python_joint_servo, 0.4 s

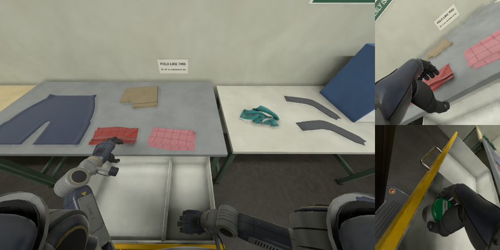R joints -79 -39 9 114 23 -41 -29, 118 -18 774, 0 0 -100, 0 100 0, 47, tips 15 16 124, 21 77 125, 4 79 125, -12 71 122, -28 74 109. L joints 0 -14 39 120 -135 60 141, 407 340 935, 38 -1 -92, -92 -1 -38, 69, tips 15 -5 124, 21 -89 125, 4 -89 125, -13 -90 121, -27 -92 108. Torso joints 636. Base. Head 0 50. Camera 108 0 1493, 64 0 -76, 0 -100 0
right.servo_j([-1.376, -0.686, 0.149, 1.997, 0.398, -0.722, -0.499])
right.gripper.move(0.047)
right.move_thumb(0.015, 0.016, 0.124)
right.move_index(0.021, 0.077, 0.125)
right.move_middle(0.004, 0.079, 0.125)
right.move_ring(-0.012, 0.071, 0.122)
right.move_little(-0.028, 0.074, 0.109)
left.servo_j([-0.003, -0.243, 0.687, 2.087, -2.361, 1.040, 2.468])
left.gripper.move(0.069)
left.move_thumb(0.015, -0.005, 0.124)
left.move_index(0.021, -0.089, 0.125)
left.move_middle(0.004, -0.089, 0.125)
left.move_ring(-0.013, -0.090, 0.121)
left.move_little(-0.027, -0.092, 0.108)
torso.move(0.636)
base.move(0.000, 0.000, 0.000)
head.move(0.003, 0.870)

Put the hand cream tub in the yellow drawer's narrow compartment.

right.servo_j([-1.412, -0.653, 0.143, 1.843, 0.419, -0.596, -0.521])
right.gripper.move(0.032)
right.move_thumb(0.016, 0.036, 0.120)
right.move_index(0.021, 0.066, 0.123)
right.move_middle(0.004, 0.070, 0.123)
right.move_little(-0.027, 0.074, 0.109)
left.servo_j([-0.003, -0.244, 0.687, 2.086, -2.360, 1.039, 2.468])
left.gripper.move(0.070)
left.move_ring(-0.013, -0.089, 0.121)
left.move_little(-0.027, -0.092, 0.109)
